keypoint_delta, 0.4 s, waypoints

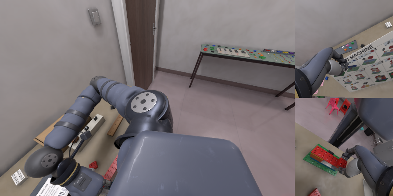R -176 504 30, 0 100 0, 89 0 -45, 26, tips 15 26 124, 24 67 125, 6 67 125, -10 43 56, -22 42 51. L -388 281 -396, 0 100 0, 99 0 -12, 0, tips 15 -41 124, 23 -50 125, 6 -49 125, -10 -41 60, -22 -40 55. Base. Head -83 46. Camera 602, 0 72 70, 100 0 0

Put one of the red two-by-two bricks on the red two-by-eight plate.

R499512500516500493488500507t504541481i497478492m499480491r500500500l501499500 L500500500t500497499i500502499m500501499r500500499l501500499 B500500500
